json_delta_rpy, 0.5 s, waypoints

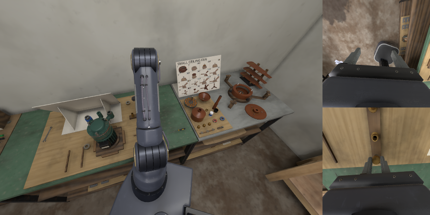R 215 -591 65, 0 0 -100, 52 -86 0, 24. L 436 399 325, 0 -1 -100, 26 -96 1, 92. Base. Head -76 52. Camera -10 -75 792, 15 -60 -78, -97 -24 0

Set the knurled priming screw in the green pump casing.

{"right": {"position": {"x": 105.9, "y": 93.1, "z": 136.7}, "rotation": {"roll": 0.1, "pitch": 0.1, "yaw": 33.4}, "grip": 0.00}, "left": {"position": {"x": 0.1, "y": 0.6, "z": -0.3}, "rotation": {"roll": -0.1, "pitch": 0.0, "yaw": 0.0}}, "base": {"forward": 0.1, "left": 0.1, "turn_left": 0.0}}
